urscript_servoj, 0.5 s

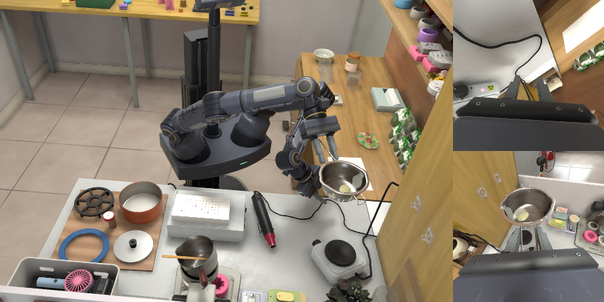R joints -30 56 44 35 87 -80 52, 670 62 380, 81 -10 -58, -13 -99 0, 33. L joints 1 54 40 80 -92 93 73, 600 170 102, 36 61 -71, -38 79 48, 35. Torso joints 360. Base. Camera 1347 -624 1165, -68 35 -65, 43 90 3
servoj([-0.5203, 0.9707, 0.7765, 0.6086, 1.5204, -1.3888, 0.9095]) # right
rq_move(178) # right
servoj([0.0131, 0.9439, 0.6965, 1.4030, -1.6122, 1.6308, 1.2809]) # left
rq_move(174) # left
set_torso([0.360])
set_base([0.000, 0.000, 0.0000])

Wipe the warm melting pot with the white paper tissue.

servoj([-0.5023, 1.0093, 0.7474, 0.6807, 1.4868, -1.3587, 1.0260]) # right
rq_move(208) # right
servoj([0.3247, 0.6991, 0.8053, 1.6851, -1.4637, 1.5040, 1.5540]) # left
set_torso([0.361])
set_base([0.000, 0.000, 0.0001])
